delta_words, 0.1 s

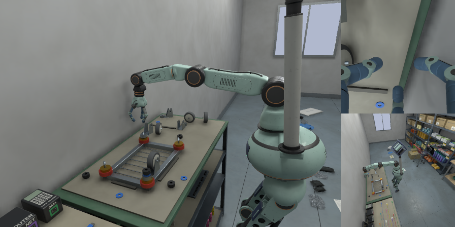R -212 502 1307, -8 100 4, -72 -8 69, 52, tips 0 -34 146, 30 17 146, -29 17 146. Base. Camera 607, -2 34 94, 100 4 0

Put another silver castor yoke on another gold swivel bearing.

R left 2 down 4 away 4 cw 1 tipleft 1 open 1t500500500i500500500m500500500 B500500500
